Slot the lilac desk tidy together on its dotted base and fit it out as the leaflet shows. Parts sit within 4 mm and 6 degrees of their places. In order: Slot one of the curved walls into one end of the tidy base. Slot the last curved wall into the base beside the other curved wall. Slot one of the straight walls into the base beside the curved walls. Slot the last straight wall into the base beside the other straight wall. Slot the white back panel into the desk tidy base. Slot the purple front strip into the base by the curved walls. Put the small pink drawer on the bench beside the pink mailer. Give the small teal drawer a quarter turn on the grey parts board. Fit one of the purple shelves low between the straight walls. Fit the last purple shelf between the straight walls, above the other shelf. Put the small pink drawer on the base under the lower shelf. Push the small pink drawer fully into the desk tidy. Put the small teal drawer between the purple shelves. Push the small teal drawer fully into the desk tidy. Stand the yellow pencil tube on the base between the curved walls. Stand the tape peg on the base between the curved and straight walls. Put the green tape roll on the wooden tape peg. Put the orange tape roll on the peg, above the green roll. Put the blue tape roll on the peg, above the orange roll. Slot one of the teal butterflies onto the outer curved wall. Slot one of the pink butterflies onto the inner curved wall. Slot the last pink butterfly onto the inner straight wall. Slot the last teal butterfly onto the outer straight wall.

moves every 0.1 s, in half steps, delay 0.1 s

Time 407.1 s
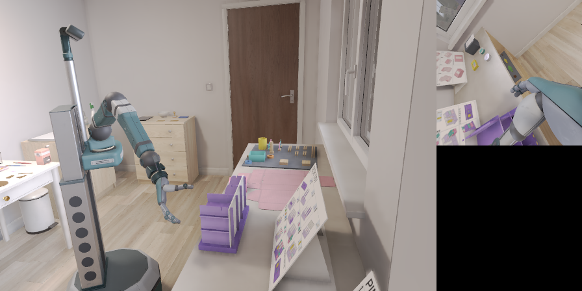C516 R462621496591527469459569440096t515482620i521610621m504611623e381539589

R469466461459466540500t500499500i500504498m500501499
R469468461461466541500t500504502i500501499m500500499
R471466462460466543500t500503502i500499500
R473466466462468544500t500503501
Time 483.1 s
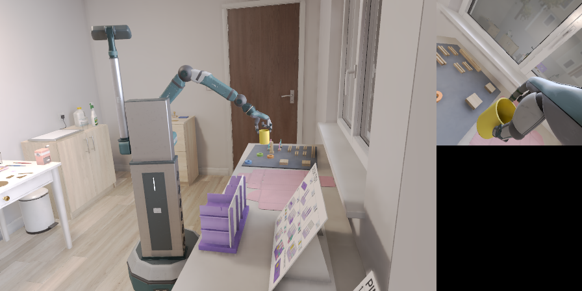C516 R562606693514599498598486483036t515509625i515577625m506545563e450516709

B501500484
B501500472
R500500497 B500500462
R500500497 B500500452
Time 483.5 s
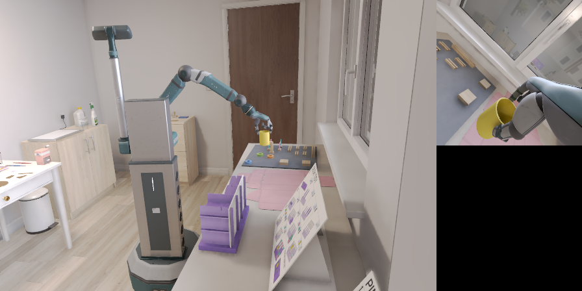C516 R561606683513599497596486477036t515509625i515577625m506545563e450516707

B500500444
B500500438
B500500431
R498500499 B500500426
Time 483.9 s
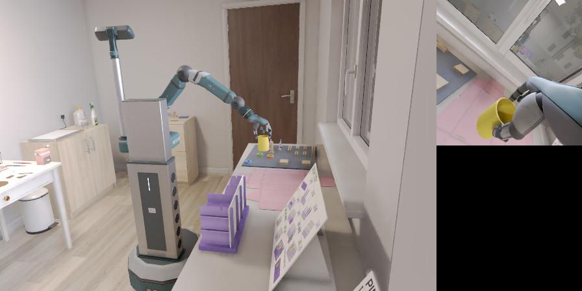C516 R555606654513599494591486460036t515509625i515577625m506545563e449516698

B500500424
B500500422
B500500422
B500500422
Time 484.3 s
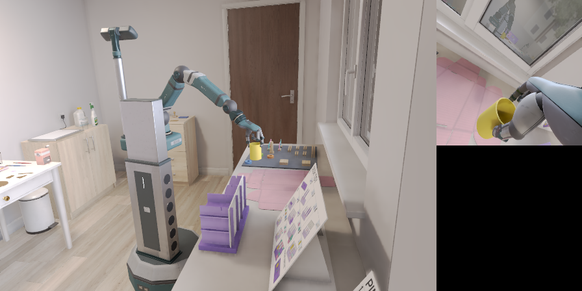C516 R539606618511599491579486440036t515509625i515577625m506545563e447516685

B500500426
B500500430
B500500436
B500500443
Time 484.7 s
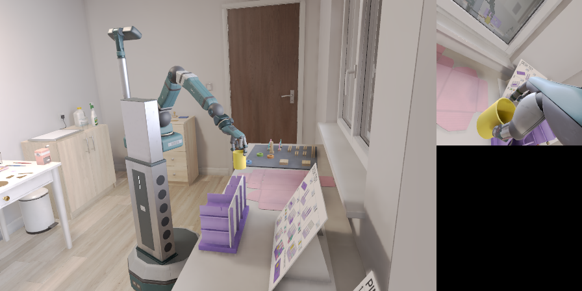C516 R516606588509599489564486424036t515509625i515577625m506545563e441516674

B500500451
R500500500 B500500460
B500500470
R502498501 B500500480
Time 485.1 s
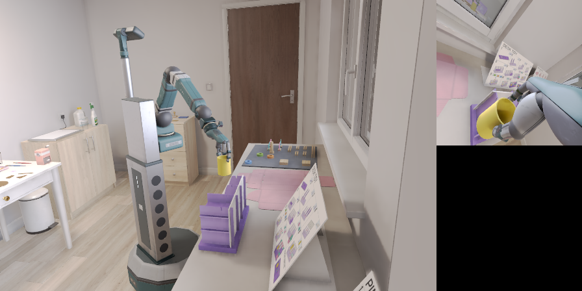C516 R499606572507599488552486416036t515509625i515577625m506545563e436516668

hold
R502500501
hold
hold
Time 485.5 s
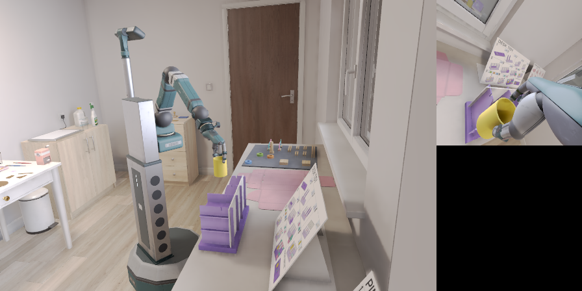C516 R496606570507599488550486415036t515509625i515577625m506545563e435516666

hold
R502474497
R505450489
R514442463502502501500
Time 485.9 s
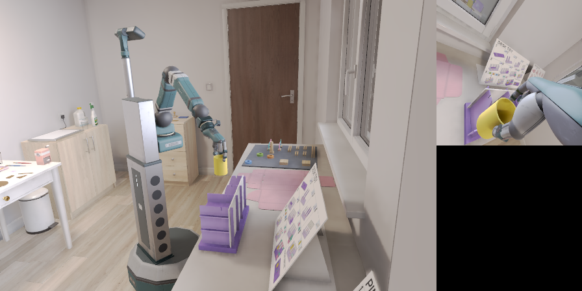C516 R496602569507599488550486415036t515509625i515577625m506545563e435516667

R525450437
R535480417503504500500
R536512415503504500500
R525552434
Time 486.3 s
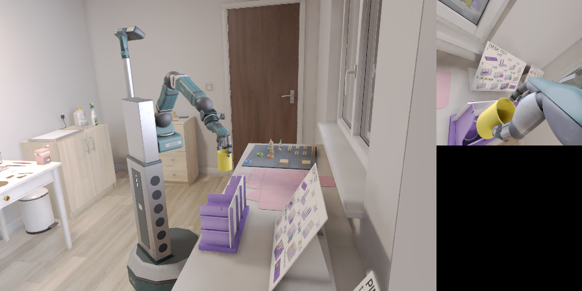C516 R502595555506599490549489413036t515509625i515577625m506545563e438523660

R512582462500502500500
R506594485
R502590497
R500584500
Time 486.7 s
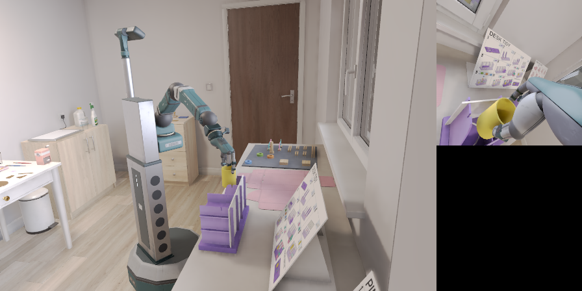C516 R505612548506599491548490413036t515509625i515577625m506545563e443537650

R499576502498500499500
R499574502
R499574502
R500566500
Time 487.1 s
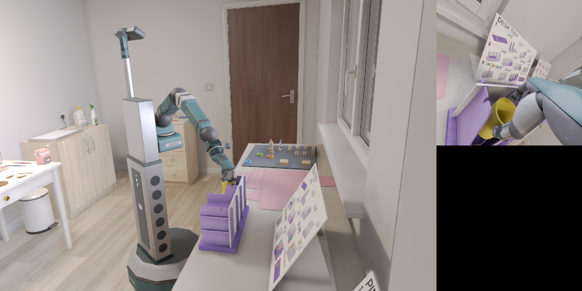C516 R505627548506599491548489413036t515509625i515577625m506545563e445543647

R500552500
R499530502
hold
hold
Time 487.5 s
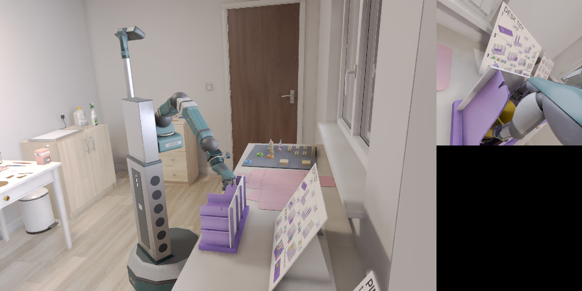C516 R505639548506599490548489413036t515509625i515577625m506545563e446549645

R500500500
hold
R502504501
R502508501
R500512500
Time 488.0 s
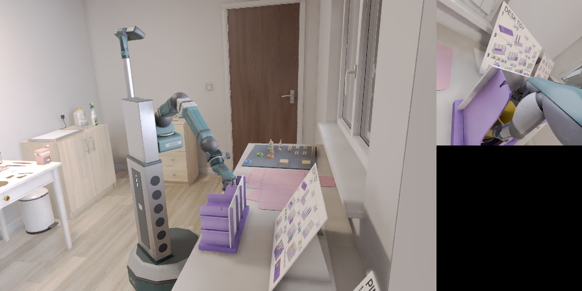C516 R505639548506599490548489413036t515509625i515577625m506545563e446549644

R500512500
R500508500
R500506500
hold
Rt500517498i502485498
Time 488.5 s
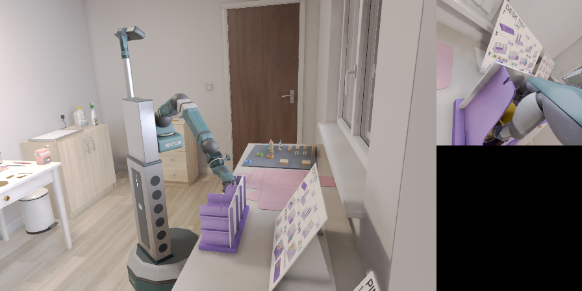C516 R505641548506599490548488413036t515509625i515577625m506545563e446550644

hold
R500500500
hold
hold
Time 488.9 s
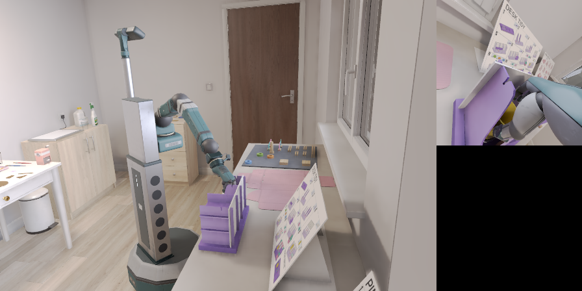C516 R505641548506599490548488413036t514510624i515577625m506545563e446550644

hold
Rt501513499i501487498
Rt500505500i500495500
Rt500499500i500501500
Rt500497500i500503500
Rt500496500i500504500
Rt501493500i500511500m500499504
Rt501495500i500509500m500500506
Rt501499500i500505500m500500506
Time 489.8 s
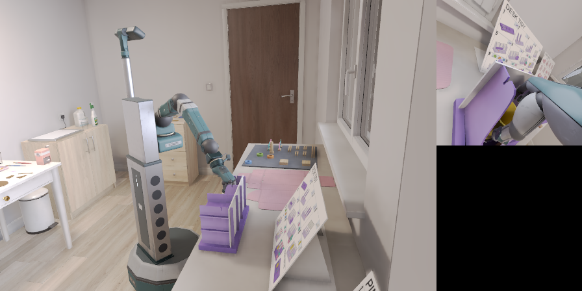C516 R505641548506599490548489413045t514504624i515584626m506544564e446550644

Rt501502500m500500506
Rm500499505
R500498500
R500478500m500500502
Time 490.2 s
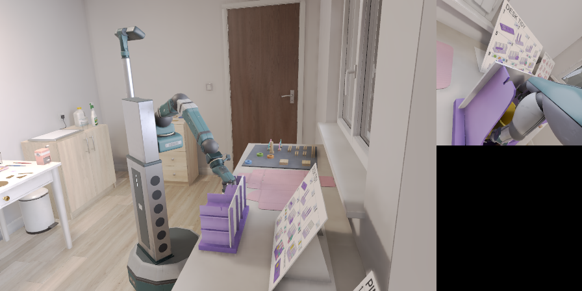C516 R505641548506599490548489413048t515504624i515589626m506544572e446550644

R500454500
R499432502
R500422500
R500424500
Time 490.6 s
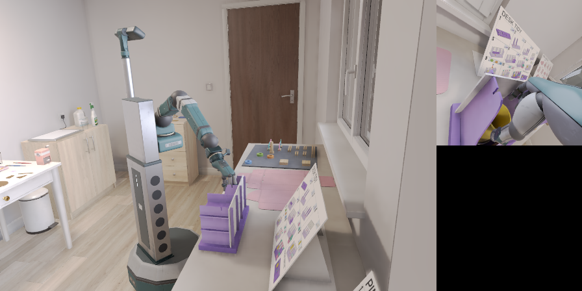C516 R505632548506599490548488413048t515504624i515589626m506544574e445545646

R502440501
R502464501
hold
hold
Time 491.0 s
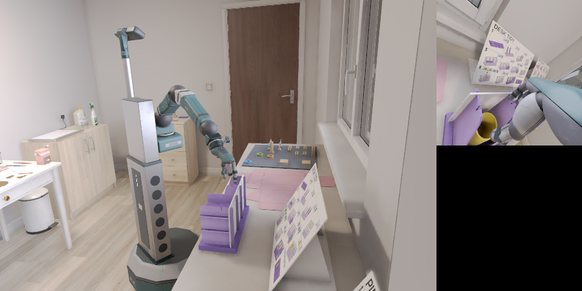C516 R505620548507599490548488413048t515504624i515589626m506544574e444540649

hold
R489500519499496502500t500504500i500496500
R477500543495494504500t500512500i500489500
R468500566495492504500i500489500
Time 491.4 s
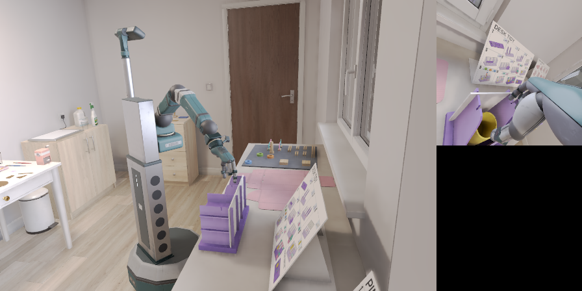C516 R504619550506599490549489413046t515505624i515588626m506544574e443538650

R462500578497492505500t500510500i500489500
R460504584495492507500t500508500i500495500
R460510584495490507500t500502500i500495500
R464530572497492505500t500502500
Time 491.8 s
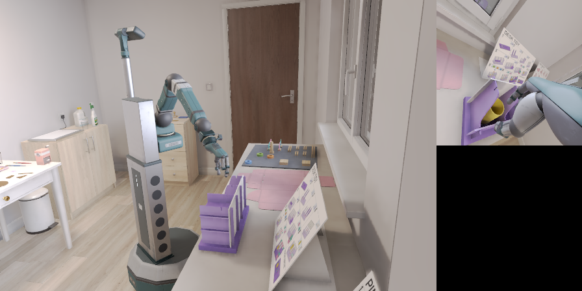C516 R496620566503599486554486417026t515518625i515575626m506544574e439524659

R471550558498494503500i500496500
R483556534500496503500t501507499i501492499m500500498
R494548513500498503500t500502500i500500499m500499500
R498530503i500502500m500500501
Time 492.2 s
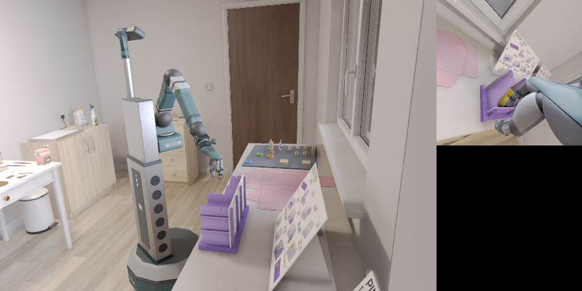C516 R490628578501599483558486420021t515521624i516570625m506544574e437520663

Rm500500501
hold
hold
hold
B503500505
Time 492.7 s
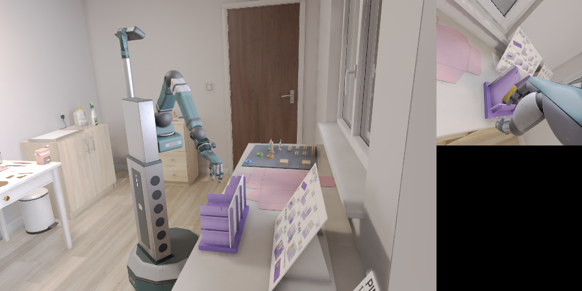C516 R490632579501599483559486420021t515521625i516572625m506544574e438521661

B509500515
B515500527
R503500502 B521501537
R502500501 B527501546
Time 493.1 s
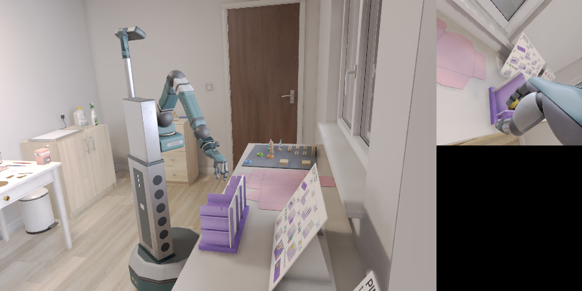C516 R498632585502599484562486423021t515521625i516572625m506544574e442521666

B532502554
B536502562
R500500503 B540502566
R499498502500500500500 B543503571
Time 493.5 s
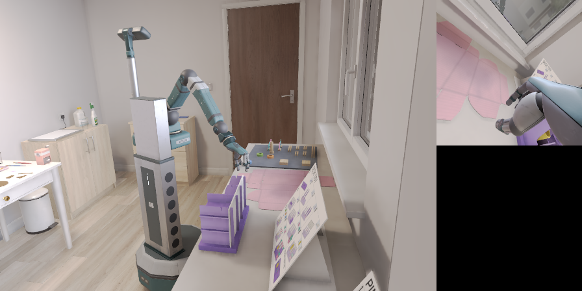C516 R526632612504599484574486434021t515521625i516572625m506544574e458522683

B545503577
R500500503 B545503577
R500500500 B546503578
B546503577
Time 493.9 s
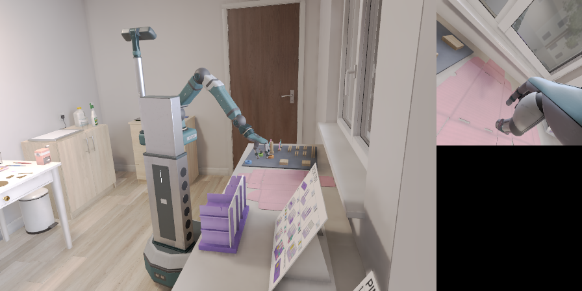C516 R557632658508599486587486453021t515521625i516572625m506544574e475521711

B544503574
B541503570
B538503565
B534502557
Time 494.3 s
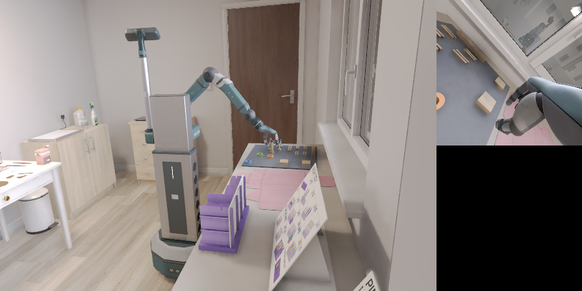C516 R577632710511599488596486474021t515521625i516572625m506544574e485522743

R498500499 B529502548
B524501539
B518501530
B512501520
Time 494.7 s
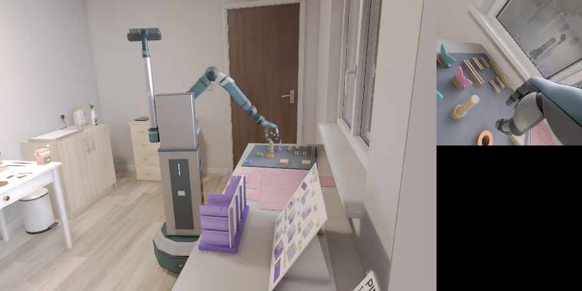C516 R583632747512599489598486489021t515521625i516572625m506544574e487522765

R501498498 B506501510
R501498496
R500500497
hold
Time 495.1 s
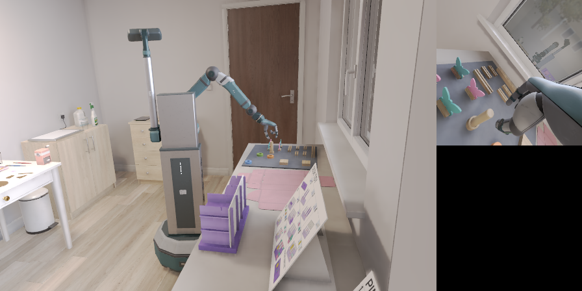C516 R584632756513599490599486492021t515521625i516572625m506544574e487521771

hold
hold
hold
R498500516500498500500 B500500500
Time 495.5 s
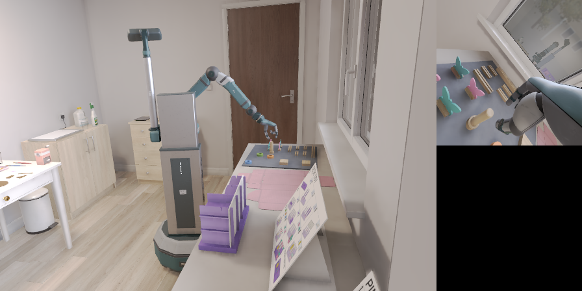C516 R584632755513599490599486492021t515521625i516572625m506544574e487522771

R498498528500496500500
R498498520
hold
R500500503
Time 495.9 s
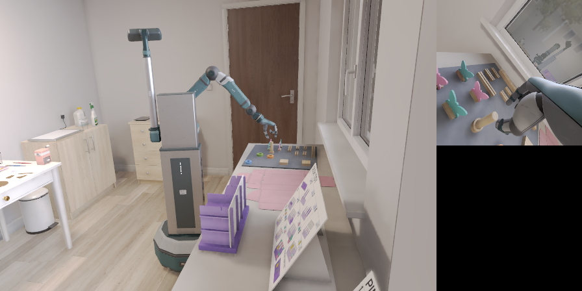C516 R583632759513599490599486494021t515521625i516572625m506544574e487521772

hold
R500500500500500500500
hold
hold
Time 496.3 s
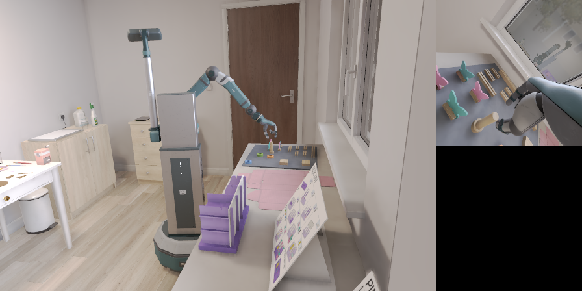C516 R583632759513599490599486494021t515521625i516572625m506544574e487521772

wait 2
R498520499
R498540499
R501548498
R501542498
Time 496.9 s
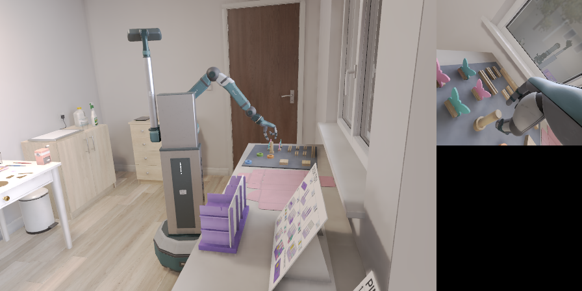C516 R583636759513599490599486494021t515521625i516572625m506544574e489523772

R500524500
R499506502
hold
Rt500506500i500495500
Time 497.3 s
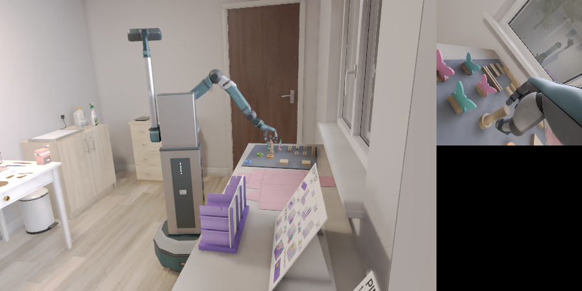C516 R583642759513599490599486494021t515521625i516572625m506544574e492526771

hold
Rt500506500i500495500
Rt500505500i500495500
Rt500505500i500495500
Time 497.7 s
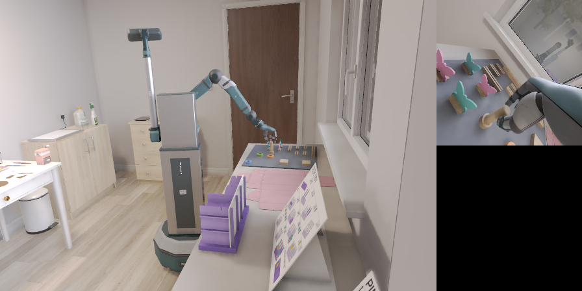C516 R583642759513599490599486494013t515527625i516567626m506543574e492526771

Rt500504500i500495500
Rt500505500i500494500
Rt500503499i500496499
Rt500509497i501491497m500500498
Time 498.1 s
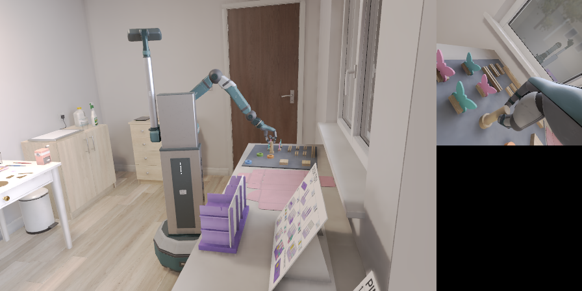C516 R583642759513599490599486494007t515531625i516563626m506543574e492526771

Rt501515495i502486495m500500497
Rt501516495i502486495m500500497
Rt502517495i503485495m500500497
Rm500500497
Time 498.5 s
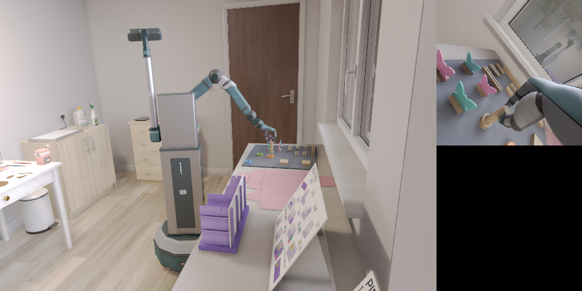C516 R583642759513599490599486494005t515532624i515561625m506544572e492526771

Rm500500497
Rm500500497
R500498500
R500482500t502516495m500500497
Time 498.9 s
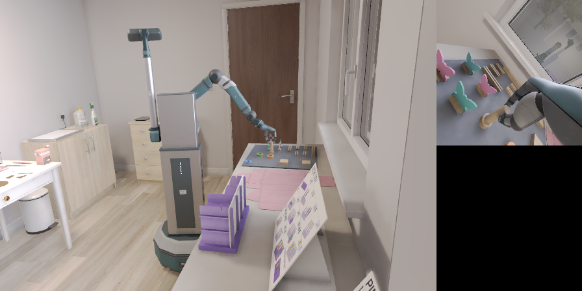C516 R583642759513599490599486494005t515532624i517561626m506544568e492526771

R500462500
R498448499m500500497
R497438498
R493424495500502500500
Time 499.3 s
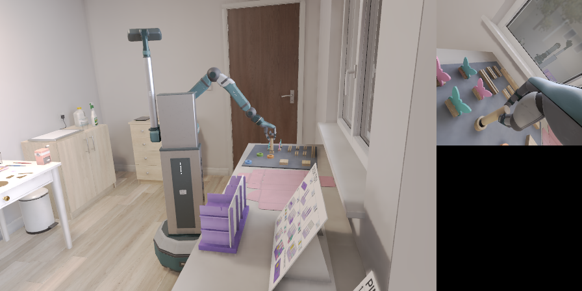C516 R583635759513599490599486494005t515532624i517561626m507544565e488522772

R491408496m500501499
R488400496
R489398495
R492400494500502500500
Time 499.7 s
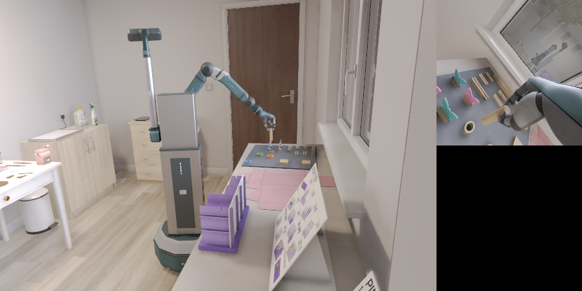C516 R581616758513599490599486494006t515532624i517561625m507545563e477513773

R491404496
R492422497
R495442497
R500468497
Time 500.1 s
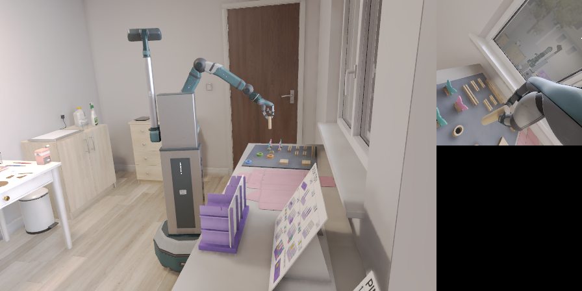C516 R579596757514599490599486493006t515532624i517561625m507545563e467507774

hold
R500500500
hold
hold
hold
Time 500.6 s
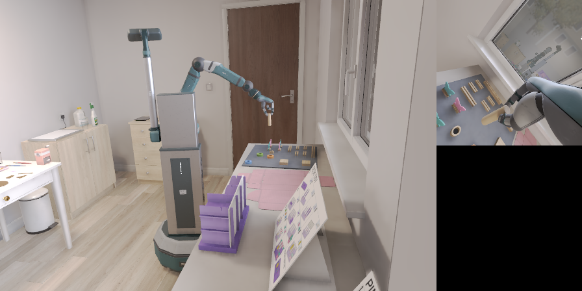C516 R579592757513599490599486493006t515532624i517561625m507545563e465506775

Rt503516495 B498500499
B493500497
B485500494
B476500491
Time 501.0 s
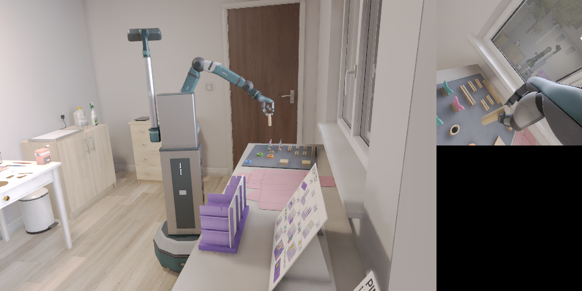C516 R579592754513599490599486492006t516532624i517561625m507545563e465506773

B468500489
B462500486
B455501482
B449501479
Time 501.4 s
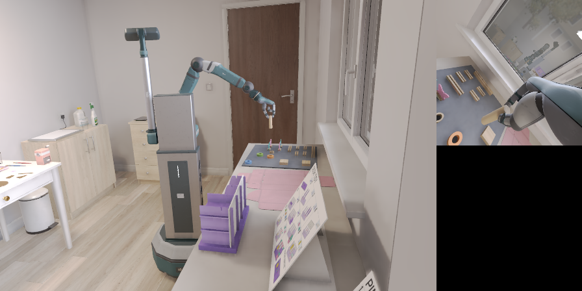C516 R577592733513599489598486488006t516532624i517561625m507545563e464506759

B443501479
B439501477
R500498497 B436501475
B433502473
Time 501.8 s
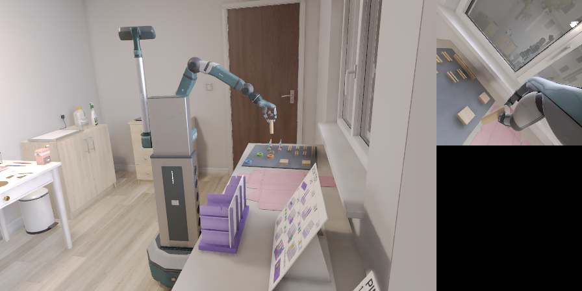C516 R573592697512599488597486481006t516532624i517561625m507545563e462506732

B431502472
R498500499 B430502473
B431502474
B431502473
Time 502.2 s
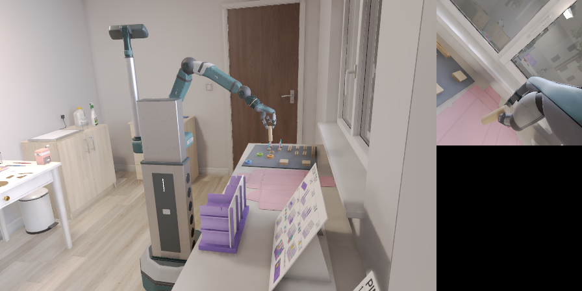C516 R564592654511599487595486473006t516532624i517561625m507545563e456506699

B433502474
B437501476
B441501478
B446501478
